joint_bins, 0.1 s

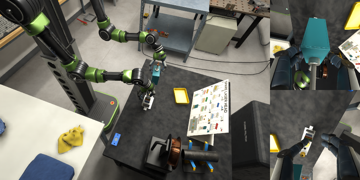R joints -12 11 88 9 -62 165, 586 -95 217, -3 -1 -100, -90 -44 3, 34, tips 0 -26 145, 12 25 146, -12 25 147. L joints -3 9 97 15 -60 -159, 604 101 281, 8 -48 -87, 99 16 0, 43, tips 0 29 145, 12 -31 147, -12 -31 147. Torso joints 844. Base. Camera 660 -607 1054, -16 54 -83, 94 33 4

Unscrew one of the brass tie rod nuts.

125 132 117 128 135 127 68 128 128 128 128 128 128 128 128 128 136 127 126 129 129 127 57 128 128 128 128 128 128 128 128 128 128 128 128 128
